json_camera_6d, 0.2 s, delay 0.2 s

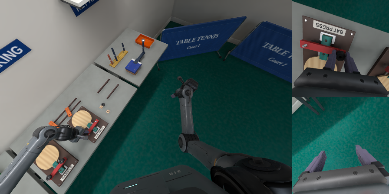R 269 -32 837, -13 23 97, 81 -53 23, 94. L -460 283 739, 0 36 93, -43 84 -33, 29. Base. Camera 864, 0 -36 -93
{"right": {"position": [0.269, -0.032, 0.837], "rotation": [-0.568, -0.815, 0.116, 0.813, -0.533, 0.233], "gripper": 0.094}, "left": {"position": [-0.460, 0.283, 0.739], "rotation": [0.901, 0.404, -0.156, -0.433, 0.839, -0.329], "gripper": 0.029}, "base": [0.000, 0.000, 0.000]}

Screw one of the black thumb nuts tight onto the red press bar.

{"right": {"position": [0.269, -0.032, 0.837], "rotation": [-0.568, -0.815, 0.116, 0.813, -0.533, 0.233], "gripper": 0.094}, "left": {"position": [-0.460, 0.282, 0.740], "rotation": [0.356, 0.871, -0.338, -0.934, 0.331, -0.131], "gripper": 0.000}, "base": [0.000, 0.000, 0.000]}
